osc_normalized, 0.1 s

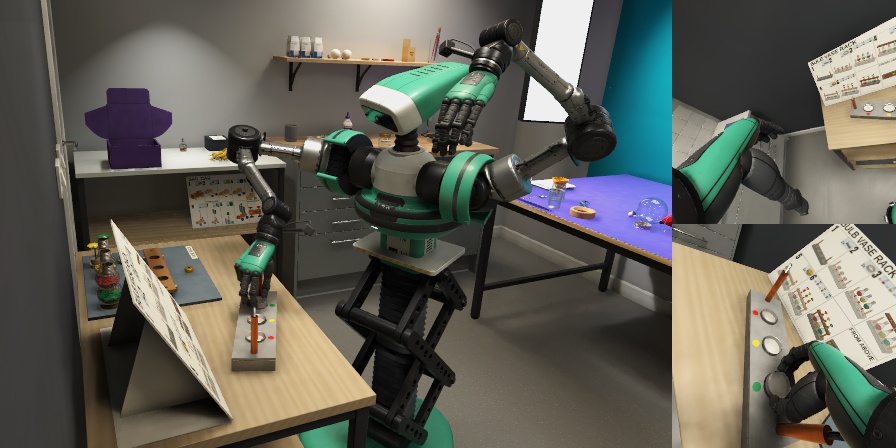R 476 -113 52, 0 -1 -100, 97 24 0, 37, tips 15 22 124, 24 74 125, 6 74 125, -10 43 56, -22 42 51. L 370 304 485, 0 0 -100, -100 0 0, 96, tips 15 12 123, 21 -106 124, 4 -106 125, -13 -107 122, -28 -104 102. Base. Camera 1292 763 656, -74 -59 -32, -63 77 5

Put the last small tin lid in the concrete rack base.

[-0.002, 0.001, -0.008, 0.000, 0.000, 0.000, 0.54, 0.000, 0.000, 0.000, 0.000, 0.000, 0.000, 0.000, 0.000, 0.000, 0.000, 0.000, 0.000, 0.000, 0.000, 0.000, 0.000, 0.000, 0.000, 0.000, 0.000, 0.000, -1.00, 0.000, 0.000, 0.000, 0.000, 0.000, 0.000, 0.000, 0.000, 0.000, 0.000, 0.000, 0.000, 0.000, 0.000, 0.000, 0.000, 0.000, 0.000]
